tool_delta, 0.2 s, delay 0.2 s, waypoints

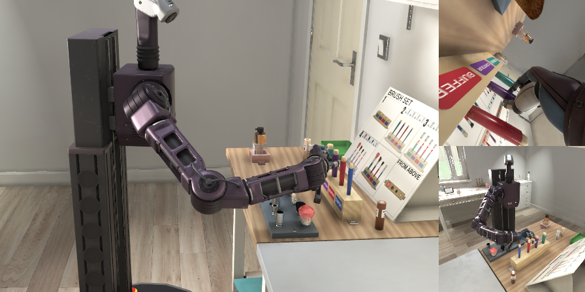R 332 529 1441, 84 10 53, -53 -3 85, 7, tips 13 26 104, 13 52 105, 6 38 52, -8 36 47, -19 35 42. Base. Camera 637, 0 32 95, 100 -1 0

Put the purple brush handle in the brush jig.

R500500500500500500508t500495500i500506500m500499501r500500500l500500500 B500500500
